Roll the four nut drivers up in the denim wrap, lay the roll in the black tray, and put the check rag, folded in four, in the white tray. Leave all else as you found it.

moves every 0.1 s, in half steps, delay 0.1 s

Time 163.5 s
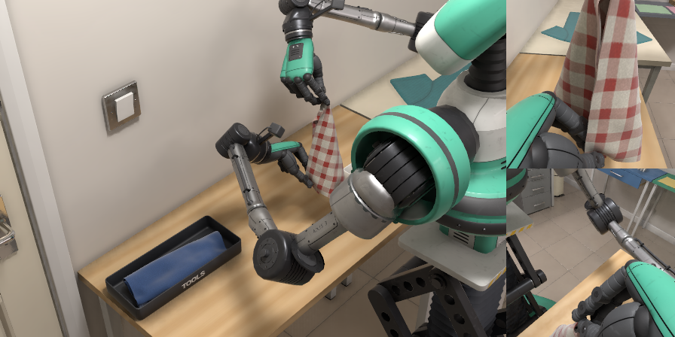C538 R531721586540591487464503407000t516541622i527548625m505540622r490543556l478542551e596703622 L526771578557577471455500411000t514461625i523450626m508451626r490457556l478458551e509747493

R504504505501510502500 L495492497501492502500
R505508511499524504500 L490482493499482504500
R508512514497532505500 L485474490500474506500t503477491
R511514516498536507500 L482470489500472506500
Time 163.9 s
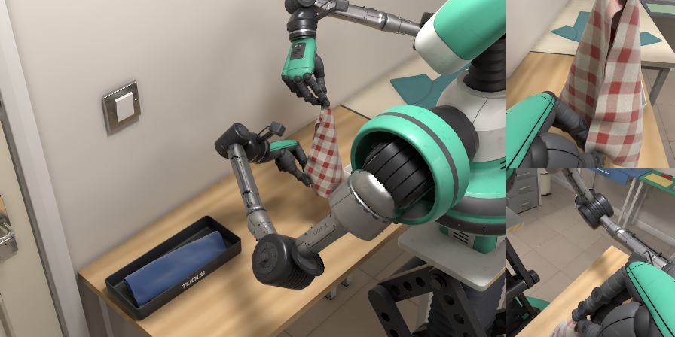C538 R532722588537591483454502411000t516541622i527548625m505540622r490543556l478542551e600705623 L524769578558578476463499407000t514461625i523450626m508451626r490457556l478458551e509747490

R511516518498538507500 L480468487500470506500
R509516518498540507500 L482468487500468506500
R509516518498540507500 L482468487500468506500
R509514516498538509500 L482468487502470506500
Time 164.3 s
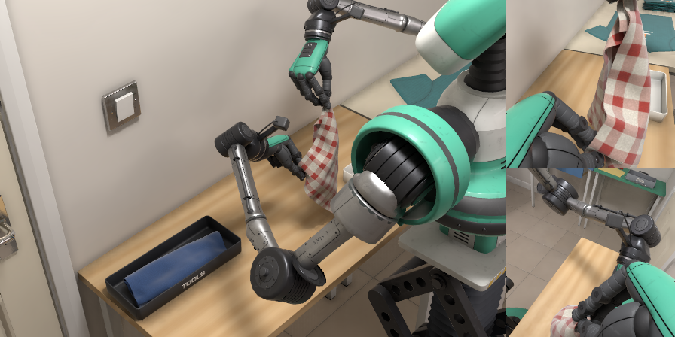C538 R533726591526593473431498428000t516541622i527548625m505540622r490543556l478542551e612709628 L520763576558581489485497401000t514461625i523450626m508451626r490457556l478458551e508746481

R509514516496538509500 L480468487502470508500
R509516516496538507500e570508511 L482468487500468508500
R511516516498540507500 L482468489500468506500
R511516516498538507500 L482470489500468506500
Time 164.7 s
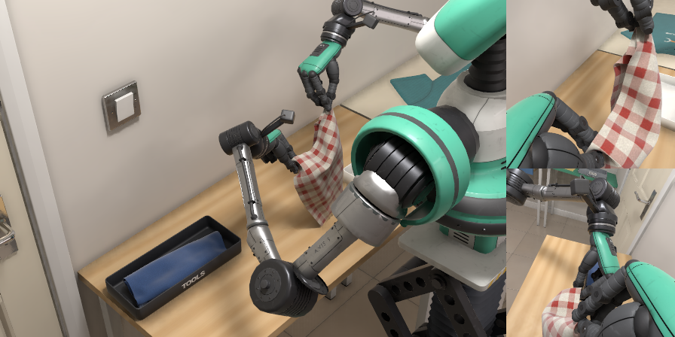C538 R535729594512593466414493450000t516541622i527548625m505540622r490543556l478542551e626712630 L516756574554584502508498400000t514461625i523450625m508451626r490457556l478458551e507745472

R511514516498538509500 L482468489500470506500
R511516516498538507500 L482468489500470506500
R511516516498540507500 L482468487500468506500m497509495
R509516516498540507500 L482470487500468508500
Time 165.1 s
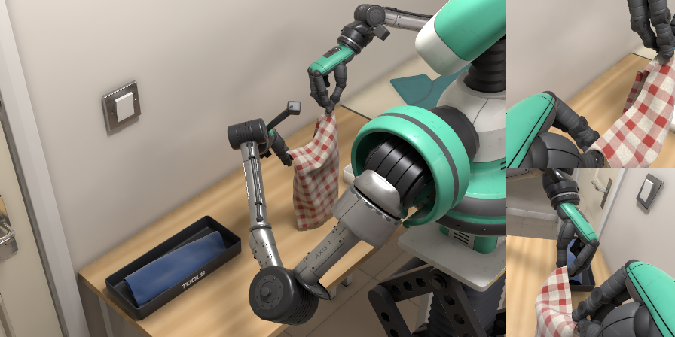C538 R536733597497593463404487476000t516541622i527548625m505540622r490543556l478542551e640713631 L511750572548587514530499405000t514461625i523450625m508451626r490457556l478458551e507743466

R510516514498538509500 L482468489500470508500
R510516514498538509500 L483468490500470506500
R510516514498538507500 L482468489500468506500
R508516514498538507500 L482470489500470508500
